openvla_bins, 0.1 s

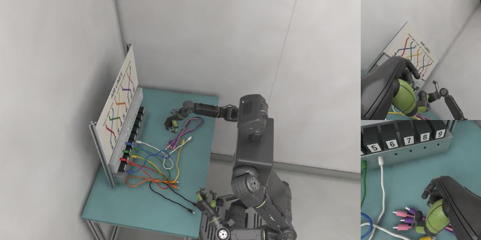R -62 77 2105, -16 94 30, -66 -32 68, 17, tips 17 25 107, 17 69 108, 7 44 74, -10 40 66, -22 39 60. L 131 335 1666, 10 -82 57, 88 34 33, 17, tips 17 -25 106, 17 -69 108, 6 -44 75, -10 -40 66, -21 -39 59. Base. Camera 1746, -2 -64 -77

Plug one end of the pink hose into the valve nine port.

131 129 130 125 133 127 45 128 128 128 128 128 128 128 128 128 128 128 128 128 128 128 128 128 128 128 128 128 45 128 128 128 128 128 128 128 128 128 128 128 128 128 128 128 128 128 128
